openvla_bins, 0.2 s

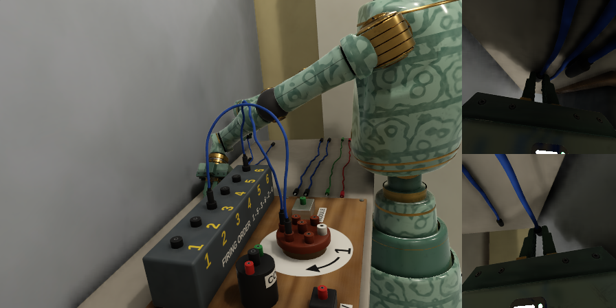R 74 -82 1589, 10 46 88, -99 13 4, 13. L -71 147 1120, -19 89 -40, 90 0 -43, 14. Base. Camera 1266, -14 -95 -29

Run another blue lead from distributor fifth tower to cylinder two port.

128 128 128 128 128 128 0 128 125 128 128 128 128 1 128 128 128
